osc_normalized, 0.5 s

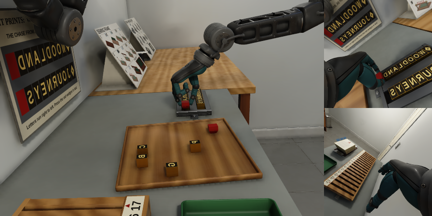R 531 -331 1217, 0 0 -100, 100 0 0, 96, tips 15 -12 123, 21 106 124, 4 106 125, -13 107 122. L 73 -37 922, 0 0 -100, -1 100 0, 9, tips 19 -30 124, 18 -63 126, 7 -45 63, -10 -44 55. Camera 894 -45 1213, -93 -8 -35, -5 100 -8

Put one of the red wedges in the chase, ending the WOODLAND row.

[0.000, 0.000, 0.000, 0.000, 0.000, 0.000, -1.00, 0.000, 0.000, 0.000, 0.000, 0.000, 0.000, 0.000, 0.000, 0.000, 0.000, 0.000, 0.000, -0.002, -0.001, -0.062, 0.000, 0.000, 0.000, 1.00, 0.000, 0.000, 0.000, 0.000, 0.000, 0.000, 0.000, 0.000, 0.000, 0.000, 0.000, 0.000]
